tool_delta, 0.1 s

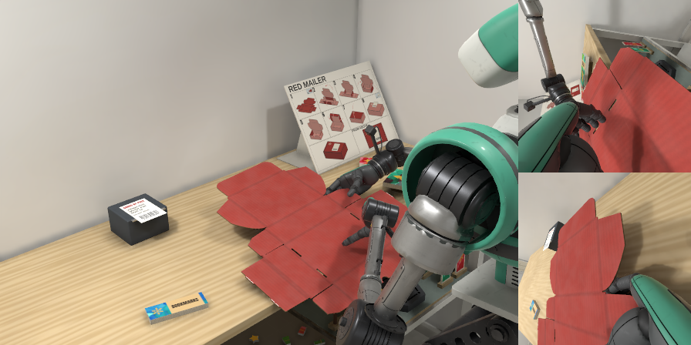R 191 755 1457, -49 19 -85, -70 49 51, 70, tips 15 5 124, 21 89 125, 4 89 125, -12 90 122, -27 89 109. L 225 780 1305, -48 72 49, -68 4 -73, 88, tips 15 5 124, 21 -98 125, 4 -98 125, -12 -99 122, -27 -98 105. Base. Camera 1644, -1 42 91, 100 3 0

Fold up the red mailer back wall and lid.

R500500500500500500499t500500500i500500500m500500500r500500500l500502500 L502499531501498500500t500500500i500500500m500500500r500500500l500500500 B500500500
